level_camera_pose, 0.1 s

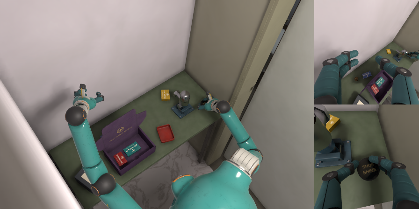R 316 1597 1023, -27 75 60, 85 -10 52, 33, tips 0 -26 144, 12 13 143, -12 34 147. L -248 1156 776, 6 59 81, 100 0 -7, 40, tips 0 29 146, 12 -27 147, -12 -27 147. Base. Camera 1660, 2 85 53, 100 -3 0
R579899506473575560585490552033t500500500i500500500m500500500 L438789444506559581600500493040t500500500i500500500m500500500 B500500500

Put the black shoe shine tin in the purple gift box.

R570896497469575559583491555022t500502500i500509503m500486498
